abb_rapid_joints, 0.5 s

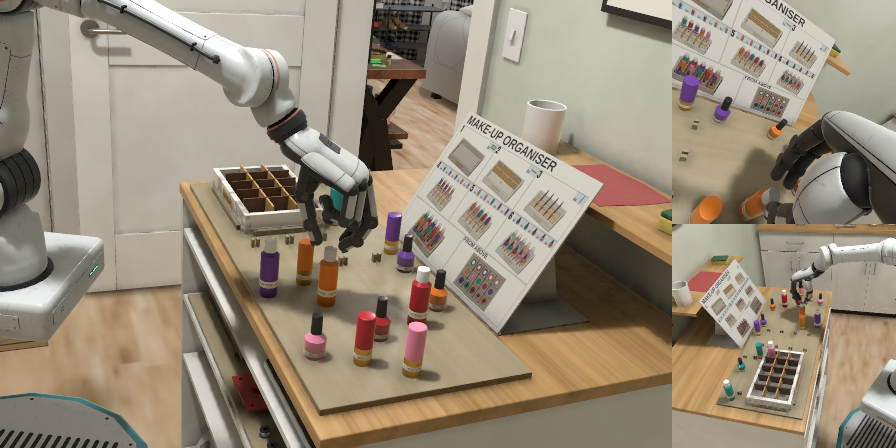R joints 11 5 104 1 40 -28, 658 -67 138, 0 0 -100, 100 0 0, 25, tips 22 43 177, 34 89 178, 9 90 178, -14 57 94, -31 56 84. Torso joints 361. Camera 702 -1221 668, -3 92 -40, 99 7 8
MoveAbsJ [10.7,5.3,104.3,1.2,39.6,-28.3], vmax, fine, tool0;
g_MoveTo 25.3;
Set_thumb [21.6,43.1,176.6];
Set_index [33.8,89.4,178.4];
Set_middle [9.4,89.9,178.0];
Set_ring [-13.8,56.8,94.3];
Set_little [-30.6,55.7,84.3];
Set_torso [360.9];

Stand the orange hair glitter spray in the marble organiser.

MoveAbsJ [10.8,6.5,105.9,3.0,37.1,-28.7], vmax, fine, tool0;
g_MoveTo 10.2;
Set_thumb [21.3,46.8,176.7];
Set_index [33.8,78.9,178.4];
Set_middle [9.3,79.6,178.0];
Set_ring [-13.8,57.3,93.8];
Set_little [-30.3,55.7,84.5];
